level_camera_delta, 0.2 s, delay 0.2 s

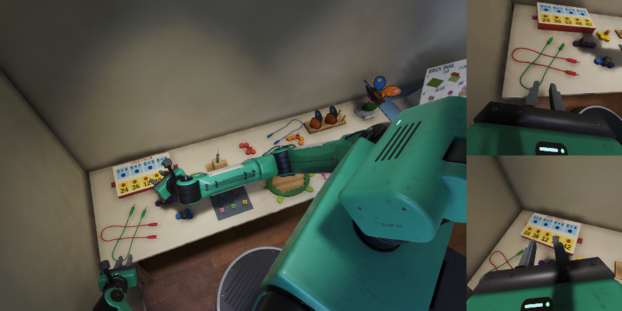R -221 921 469, -63 58 51, 63 0 78, 35. L -316 1043 202, -12 67 73, 99 0 17, 22. Base. Camera 1108, 5 85 53, 100 -6 0

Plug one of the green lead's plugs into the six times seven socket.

R500500500 L493528543500497500500
